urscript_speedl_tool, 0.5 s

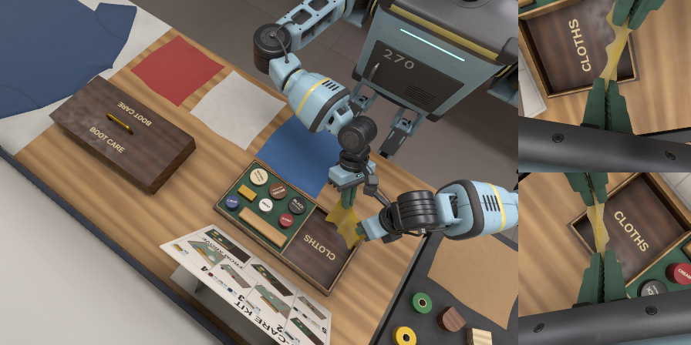R 284 808 287, 9 86 -51, -89 -16 -42, 3. L 314 807 214, -19 98 6, 89 15 42, 3. Base. Camera 969, 5 91 42, 100 -6 0

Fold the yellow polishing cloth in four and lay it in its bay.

speedl(in_tool([0.023, 0.147, 0.047, 0.02, 0.10, -0.60]), a=5) # right
rq_move(241) # right
speedl(in_tool([-0.041, -0.106, 0.013, 0.33, -0.11, -0.48]), a=5) # left
rq_move(242) # left
set_base([0.000, 0.000, 0.000])
